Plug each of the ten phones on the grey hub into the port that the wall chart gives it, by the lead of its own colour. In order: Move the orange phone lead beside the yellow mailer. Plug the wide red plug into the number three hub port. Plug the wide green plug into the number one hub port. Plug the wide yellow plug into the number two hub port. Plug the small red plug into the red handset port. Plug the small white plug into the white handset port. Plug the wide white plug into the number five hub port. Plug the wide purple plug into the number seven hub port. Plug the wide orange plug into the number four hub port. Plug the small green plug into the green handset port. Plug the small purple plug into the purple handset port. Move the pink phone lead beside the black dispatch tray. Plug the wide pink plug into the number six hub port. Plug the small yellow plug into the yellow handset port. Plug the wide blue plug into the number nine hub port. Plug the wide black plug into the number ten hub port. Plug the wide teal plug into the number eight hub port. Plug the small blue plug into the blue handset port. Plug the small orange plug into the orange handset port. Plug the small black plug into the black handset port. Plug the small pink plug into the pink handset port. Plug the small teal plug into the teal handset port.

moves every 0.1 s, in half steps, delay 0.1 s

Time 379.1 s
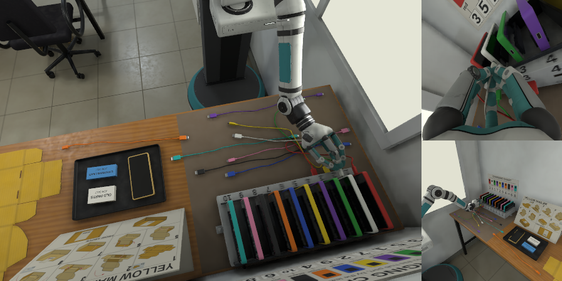C567 R599669301551510415508598517005t500491647i509497648m506508650r493509649l490496649e546587421

Rr507492498l502501497
Rt500503499i495501498m497494497r506493497l506502496
Rt500507497i489504496m493491494r507491493l511505493
Rt500510495i485505493m490487491r510488490l516507491
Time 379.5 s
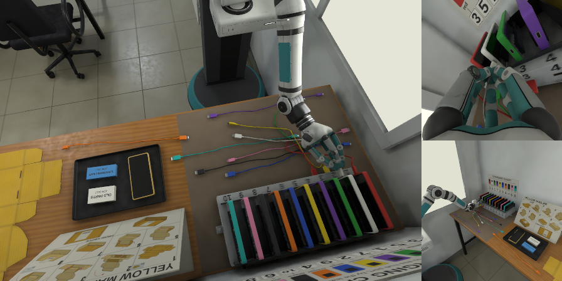C567 R599669301551511415508598517001t500491648i508498649m504506651r494506651l491496650e546587421

Rt500512493i483505490m489484489r512485488l519508489
R499496496t500515491i477507485m485478484r516480483l526509484
R500496492t500516490i476507483m484477482r517478481l527509482
R501496489
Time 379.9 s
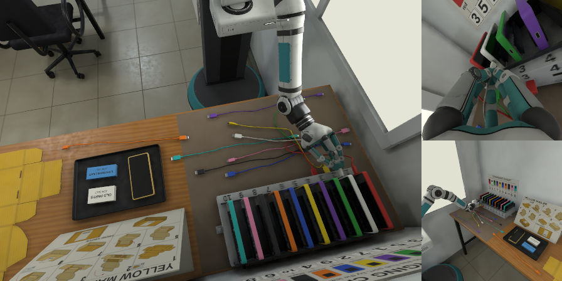C567 R598669301551511415508598517000t500492647i506499648m503506650r494506650l491497650e546588421

R503496487l528509481
R503494489
R502494493
hold
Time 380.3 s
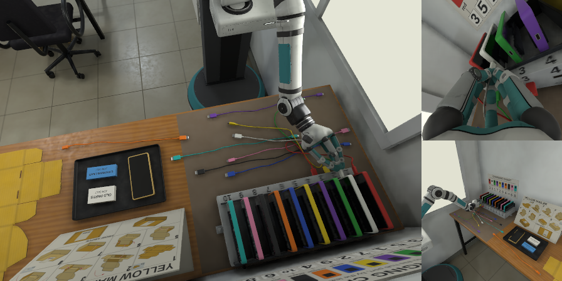C567 R598669300551511415508598517000t500493646i506499648m502506650r494506650l491497650e546588420

hold
R501494498t500514490i478506484m486478483r517479482l526509482
R501494504t500505495i489502491m493488490r509489489l514505489
R499496504t500490499i507497497m506506498r496508498l493498498
R499496506t500484501i519493500m510512496r490516499l482495499
R498496509t500482501i519493500m513516497r491516498l483496497
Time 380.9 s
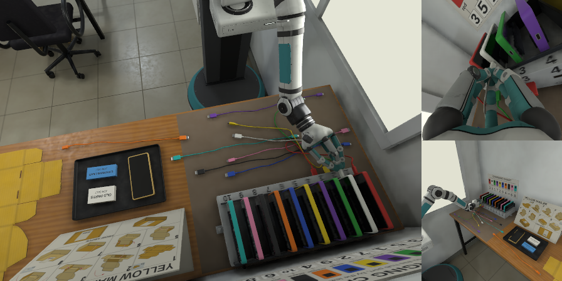C567 R599669300551510415508598517002t500491645i507498647m503507649r493507648l491496649e546588420

R496496507t500489501i515495501m510513499r493511499l487496498
R491498504t500496500i506498500m505507501r497504499l495498499
R484498504i501500500l499499500
R476498504
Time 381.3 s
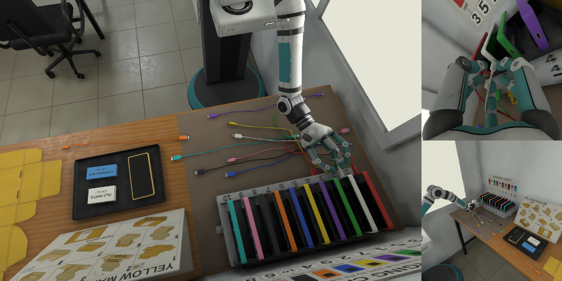C567 R598669301551510415508598517035t500474646i525492646m515521646r485521646l475492646e545587421

R468496506m500499500
R459494510
R456488515
R455480517
